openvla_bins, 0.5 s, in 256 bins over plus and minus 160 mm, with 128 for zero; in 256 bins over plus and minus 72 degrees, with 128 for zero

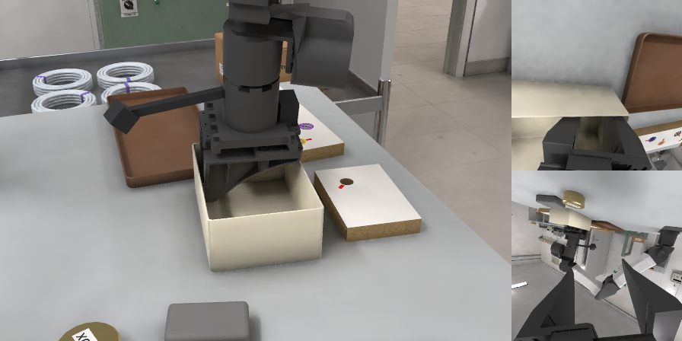R -235 84 342, 34 -22 91, -89 22 39, 75. L -53 16 677, -4 76 65, -17 -65 74, 30. Camera 363, -1 -87 -49

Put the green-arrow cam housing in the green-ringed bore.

128 128 128 128 128 128 255 128 129 122 111 129 125 102
